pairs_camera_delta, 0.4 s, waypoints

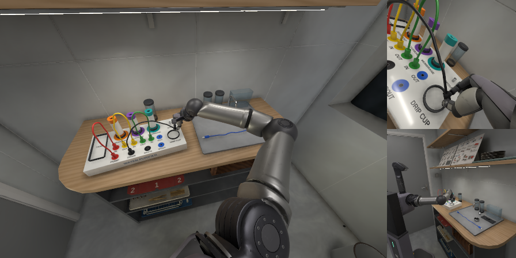R -88 -2 661, -19 78 59, -51 -60 62, 0, tips 12 31 103, 13 50 105, 6 38 53, -8 36 47. Base. Head -43 45. Camera 1411, 0 -71 -70

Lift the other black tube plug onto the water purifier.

position x=-23 y=+9 z=+15 rotation rx=-1.1 ry=-3.6 rz=+0.1 grip=+1 thumb thumb_x=+7 thumb_y=+37 thumb_z=-24 index index_x=+10 index_y=-40 index_z=-30 middle middle_x=+0 middle_y=+0 middle_z=+0 ring ring_x=+0 ring_y=+0 ring_z=+0 | base forward=+0 left=+0 turn_left=+0.0
